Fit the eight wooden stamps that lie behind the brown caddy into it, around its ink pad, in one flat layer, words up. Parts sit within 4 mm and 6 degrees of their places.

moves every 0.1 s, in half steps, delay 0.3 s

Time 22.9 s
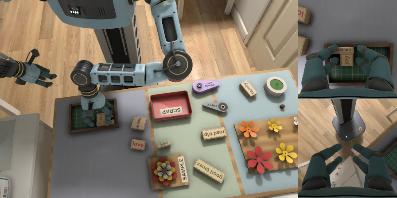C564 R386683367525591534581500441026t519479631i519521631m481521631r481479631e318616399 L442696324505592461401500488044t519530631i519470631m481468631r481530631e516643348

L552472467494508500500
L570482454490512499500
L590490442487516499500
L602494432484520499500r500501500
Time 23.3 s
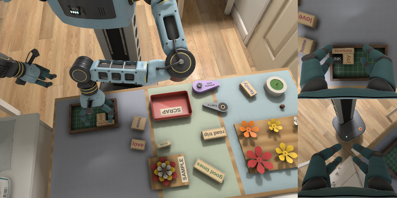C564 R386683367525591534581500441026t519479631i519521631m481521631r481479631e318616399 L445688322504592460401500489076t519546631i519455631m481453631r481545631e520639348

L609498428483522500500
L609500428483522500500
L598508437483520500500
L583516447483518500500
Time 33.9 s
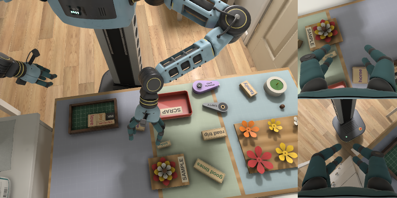C564 R386683367525591534581500441026t519479631i519521631m481521631r481479631e318617399 L493686301495581442400500508079t519548631i519453631m481453631r481547631e558627376

L517524497500478497500
L507512501
L501502501500498500500
hold
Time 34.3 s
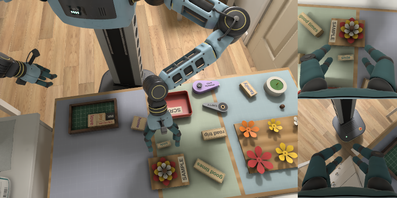C564 R386683367525591534581500441026t519479631i519521631m481521631r481479631e318616399 L505691298513581443403500477079t519548631i519453631m481453631r481547631e557628373

hold
L499514501t500494500i500506500m500506500r500494500
L500528500t500488500i500512500m500512500r500488500
L500534500t500488500r500488500
L501530501t500488500i500512500m500512500r500488500
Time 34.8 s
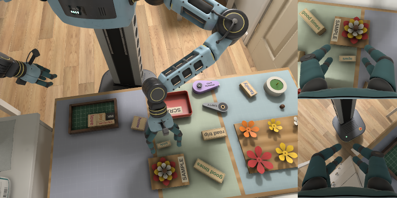C564 R386683367525591534581500441026t519479631i519521631m481521631r481479631e318616399 L505692298515581444403500475079t519548631i519453631m481453631r481547631e556629373

L500518503t500488500i500512500m500512500r500488500
L500510503t500488500i500512500m500512500r500488500
Lt500488500i500512500m500500499r500500499
Lt500500499i500502499m500504499r500496499
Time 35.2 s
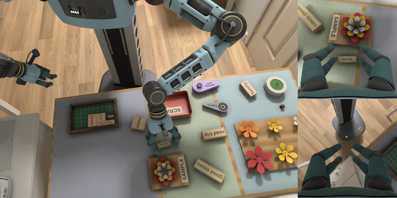C564 R386683367525591534581500441026t519479631i519521631m481521631r481479631e318616399 L505697297515581444403500475053t519534631i519465631m481465631r481535631e556630372

Lt500500499i500504498m500510498r500491498
Lt500500499i500505498m500513498r500487498
hold
hold
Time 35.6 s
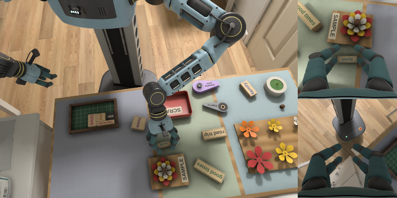C564 R386683367525591534581500441026t519479631i519521631m481521631r481479631e318616399 L505698297515581444403500475033t519524631i519475631m481467631r481533631e556631372

hold
L499496501
L497478503
L492456506499500501500
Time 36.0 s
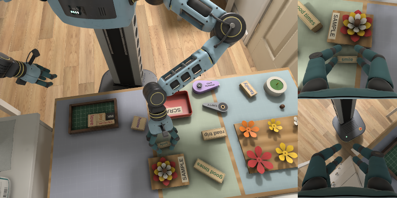C564 R386683367525591534581500441026t519479631i519521631m481521631r481479631e318616399 L505698297515581444403500475027t519523630i519480629m481468631r481532631e556631372

L478436514
L455426523499502501500
L424438538500504500500
L399456549500506500500
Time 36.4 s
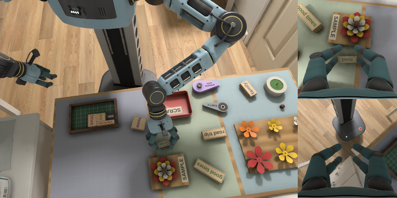C564 R387683367525591534581500441026t519479631i519521631m481521631r481479631e318616399 L504694298514581443403500475027t519523630i519480629m481468631r481532631e556629373

L383478557500506500500e447520440
L378490559500506500500
L375496562500506500500
L375498562500506500500
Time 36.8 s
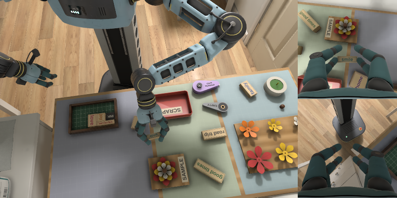C564 R386683367525591534581500441026t519479631i519521631m481521631r481479631e318616399 L490684305513581443403500478027t519523630i519480629m481468631r481532631e551630366

L375500562500506500500
L375500562e386512433
L373500564501506501500e376482432
L376502561500506500500e369460436
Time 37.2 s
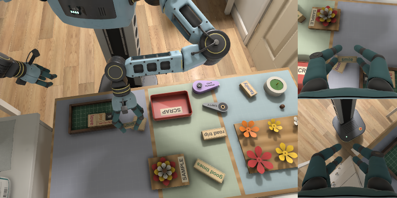C564 R386683367525591534581500441026t519479631i519521631m481521631r481479631e318616399 L468683315511581442402500481026t519523630i519480629m481468631r481532631e536637355

L390508555500506500500e378462453
L410516546e394464469
L437526533501504501500e422470483
L462532522e448478491
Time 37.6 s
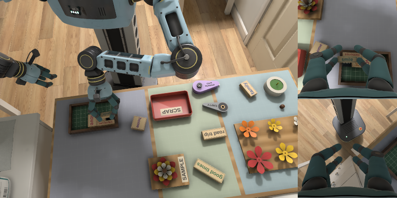C564 R386684367525591534581500441026t519479631i519521631m481521631r481479631e318617399 L446684326509581442401500484026t519523630i519480629m481468631r481532631e513632344

L483524512e473488496
Le490496499
hold
hold
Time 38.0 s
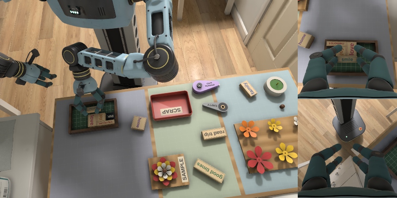C564 R386684367525591534581500441026t519479631i519521631m481521631r481479631e318616399 L435688332509581442401500486026t519523630i519480629m481468631r481532631e501628341

hold
hold
hold
L504500501
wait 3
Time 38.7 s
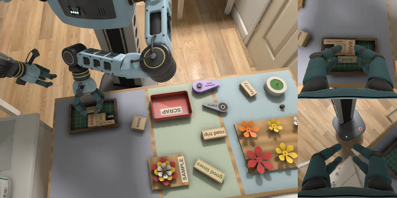C564 R386684367525591534581500441026t519479631i519521631m481521631r481479631e318617399 L434689332508581442401500486026t519523630i519480629m481468631r481532631e501628341

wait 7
L501500501499502499500
L500504503
L501508504
L501512504
